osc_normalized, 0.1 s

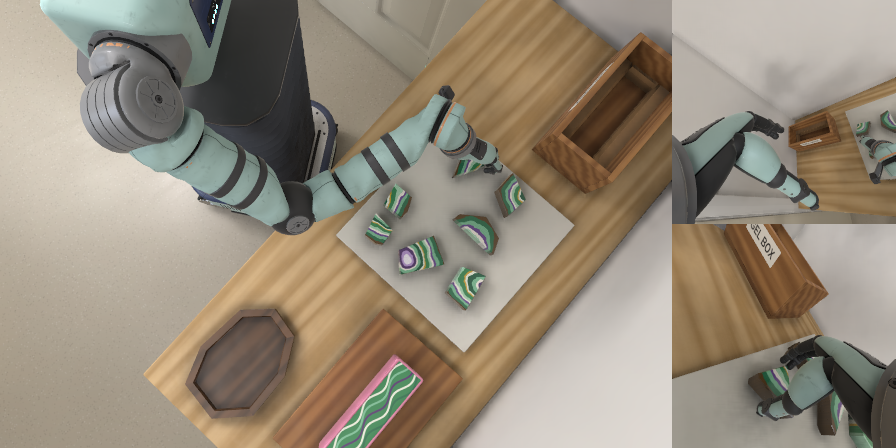R 554 -101 36, -1 0 -100, 100 -10 -1, 58, tips 13 4 105, 18 75 106, 3 75 105. L 478 16 499, 0 0 -100, -100 0 0, 81, tips 13 10 103, 18 -89 104, 3 -90 105. Base. Camera 356 -422 1041, -4 14 -99, 98 21 -1

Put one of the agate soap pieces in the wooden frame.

[0.000, 0.000, 0.000, 0.000, 0.000, 0.000, -0.44, 0.000, 0.008, 0.000, 0.000, 0.000, 0.000, 0.000, -0.010, 0.003, 0.000, 0.000, 0.000, 0.000, 0.000, 0.000, -1.00, 0.000, 0.000, 0.000, 0.000, 0.000, 0.000, 0.000, 0.000, 0.000, 0.000, 0.000, 0.000]
